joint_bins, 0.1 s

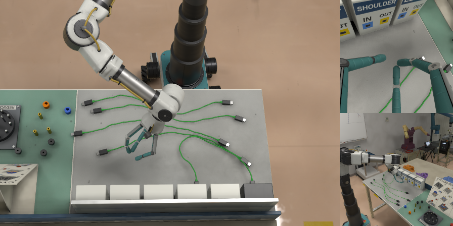R joints 81 39 -108 91 -131 83 33, 581 -300 102, 30 -49 -82, -85 -52 0, 19, tips 0 -31 199, 7 4 199, -7 4 199. Torso joints 495. Base. Camera 1171 -298 1753, -40 8 -91, 11 99 4

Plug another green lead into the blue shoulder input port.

124 133 128 124 129 127 134 28 128 128 128 128 128 128 128 128 128 129 128 128 128
